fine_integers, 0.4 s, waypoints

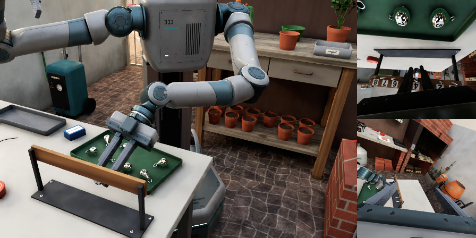R 475 -533 452, 89 17 -42, 33 -88 34, 128. L 686 -367 78, 55 -65 -53, 66 72 -20, 23. Camera 1286 -350 558, -84 24 -48, 27 96 2
47500,-53274,45247,24573,7290,16204,12800,68581,-36750,7777,6836,20956,-6380,2329

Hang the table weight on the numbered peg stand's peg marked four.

47470,-53230,45269,24561,7299,16207,12800,68689,-36892,7691,6832,20951,-6378,4229
